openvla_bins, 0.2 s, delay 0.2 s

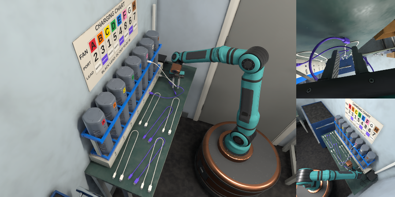R 207 -88 1418, -11 99 -8, 99 9 -14, 27. Camera 1833, 0 -66 -75

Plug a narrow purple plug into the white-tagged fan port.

127 136 130 127 128 127 62
